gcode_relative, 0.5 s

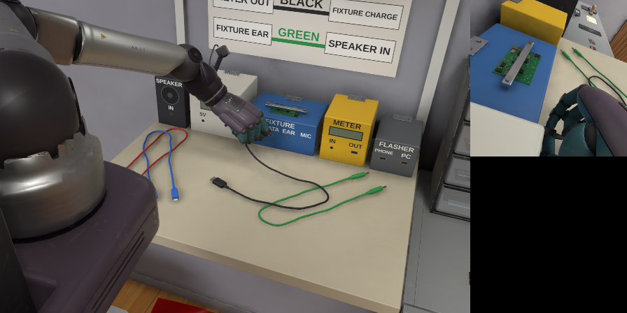R 627 -93 26, 29 -10 -95, -22 -97 3, 2, tips 16 34 106, 19 58 109, 7 45 62, -10 43 56, -22 42 51. Base. Camera -256 -306 579, 80 23 -55, 28 -96 1

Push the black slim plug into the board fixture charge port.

G91 G1 X1.1 Y0.8 Z0.0 A4.7 B-1.0 C0.3 S0.0
M100 (thumb) 1.4 0.8 0.0
